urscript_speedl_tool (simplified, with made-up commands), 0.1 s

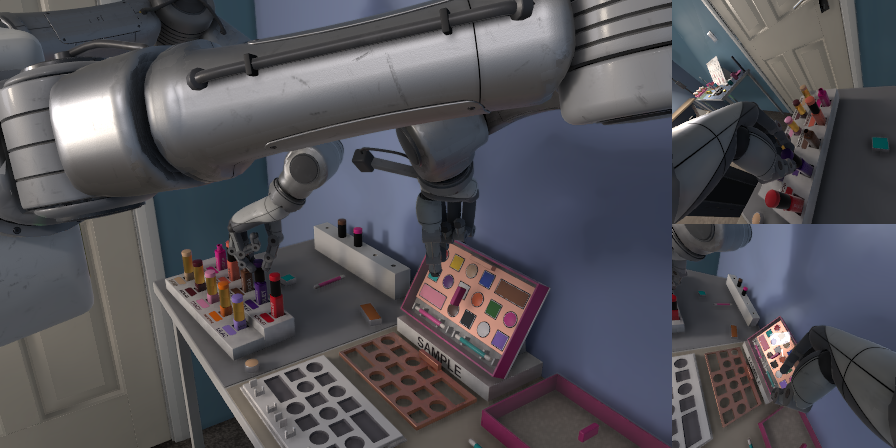R 128 364 725, 0 100 -1, 37 1 93, 14, tips 15 30 134, 16 72 136, 7 47 80, -11 43 71. L -156 492 980, -2 100 5, 99 3 -16, 9, tips 16 -36 134, 26 -62 136, 6 -59 135, -11 -46 60. Camera 614, -1 39 92, 100 3 0

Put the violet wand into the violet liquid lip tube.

right: speedl(in_tool([0.000, 0.000, 0.000, 0.00, 0.00, 0.00]), a=5)
right: rq_move(222)
right: set_thumb([0.000, 0.000, 0.000])
right: set_index([0.000, 0.000, 0.000])
right: set_middle([0.000, 0.000, 0.000])
right: set_ring([0.000, 0.000, 0.000])
left: speedl(in_tool([0.005, -0.009, -0.004, -0.11, 0.09, 2.20]), a=5)
left: rq_move(255)
left: set_thumb([0.000, 0.000, 0.000])
left: set_index([0.000, 0.000, 0.000])
left: set_middle([0.000, 0.000, 0.000])
left: set_ring([0.000, 0.000, 0.000])
